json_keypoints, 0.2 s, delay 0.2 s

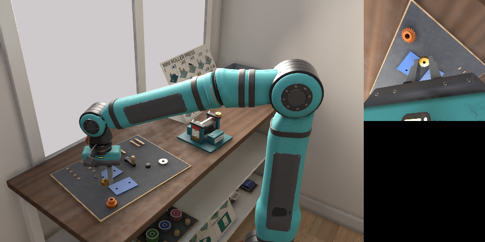R 587 104 58, 0 0 -100, 89 45 0, 22. Camera 32 795 740, 34 -81 -47, -92 -39 2
{"arm": {"points": [586.8, 104.8, 178.1, 567.6, 94.9, 58.2, 605.4, 114.0, 58.0]}}

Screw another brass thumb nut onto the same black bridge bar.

{"arm": {"points": [551.9, 0.4, 215.5, 547.4, -8.5, 95.5, 555.8, 9.6, 95.5]}}
